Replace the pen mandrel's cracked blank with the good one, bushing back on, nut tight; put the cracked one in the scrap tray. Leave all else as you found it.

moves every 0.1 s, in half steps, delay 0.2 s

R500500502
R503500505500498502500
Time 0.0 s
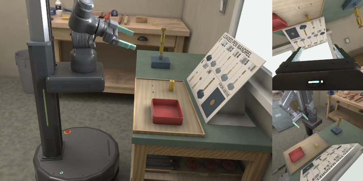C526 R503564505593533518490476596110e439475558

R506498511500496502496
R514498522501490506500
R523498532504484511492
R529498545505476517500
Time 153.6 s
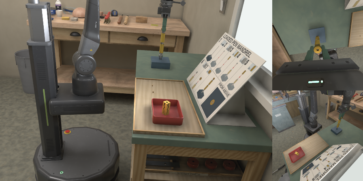C526 R545571597500600500478500403027e454511580

R496498501500564500500
R496498503500564500500
R496498503500566500500
R496498503500566500500
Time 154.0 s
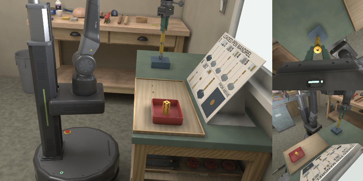C526 R545571597500600500435500424027e454511580

R496498503500566500500
R496498503500566500500
R496498503500566500500
R498498500500568500500
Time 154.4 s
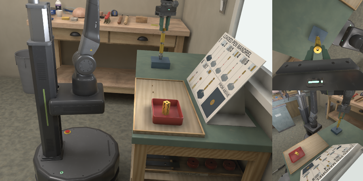C526 R545571597500600500408500462027e454511580

R500498498500568500500
R498498498500566500500
R498498498500566500500
R498498498500568500500
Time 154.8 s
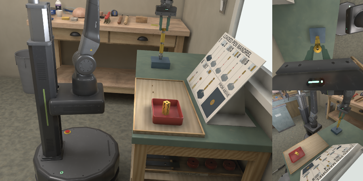C526 R545571597500600500401500514027e454511580

R498498498500570500500
R498498498500568500500
R498498500500566500500
R498500500500566500500
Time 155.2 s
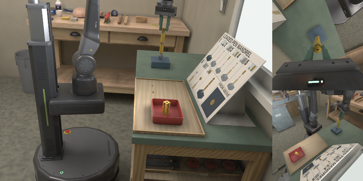C526 R545571597500600500419500559027e454511580

R498500500500564500500
R496500499500542500500
hold
R496498501500504500500
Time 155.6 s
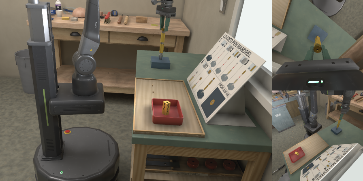C526 R545571597500600500444500583027e454511580

hold
hold
R498498500500500500510
hold
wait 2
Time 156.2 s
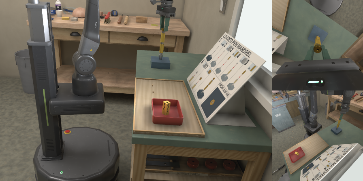C526 R545571597500600500445500584027e454511580

R498500500500492500500
R498500500500456500500
R498500498500418500500
R498498498500398500500
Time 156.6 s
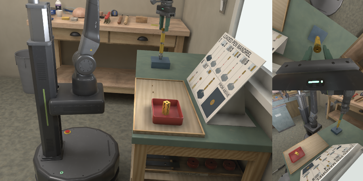C526 R545571597500600500435500576037e454511580

R498498498500394500500
R500500500500394500500
R500500500500392500500
R500500500500392500500
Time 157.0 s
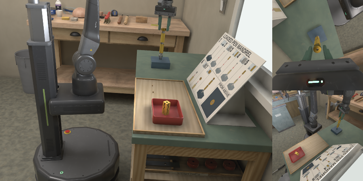C526 R545571597500600500400500510037e454511580

R498498498500394500500
R498498498500394500500
R498498500500394500500
R498500500500394500500
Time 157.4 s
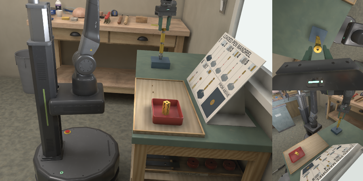C526 R545571597500600500417500444037e454511580

R498500500500394500500
R500500498500394500500
R500498498500400500500
R498498500500436500500
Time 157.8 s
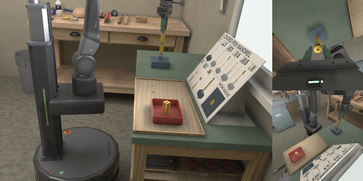C526 R545571597500600500490500401037e454511580

R498500500500476500500
hold
R500500498500500500463
hold
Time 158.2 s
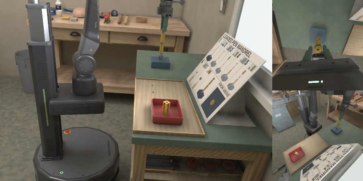C526 R545572597500600500519500402037e454511580

R498498500
R498498500
hold
hold
